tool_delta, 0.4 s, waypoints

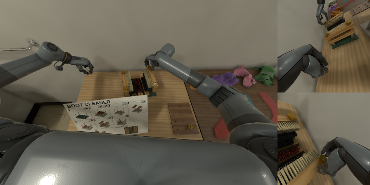R 85 536 537, 1 100 1, -56 0 83, 39, tips 17 19 124, 26 74 125, 6 74 125, -13 40 67. L -351 500 451, -1 100 -1, -85 -2 -52, 2, tips 17 -37 123, 24 -56 124, 6 -56 125, -13 -41 67. Base. Head 4 60. Camera 693, 0 87 50, 100 0 0

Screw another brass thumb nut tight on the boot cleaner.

R499500500500500439501t500500500i500500500m500500500r500500500 L500500500500500500501t500500500i500500500m500499500r500500500 B500500500
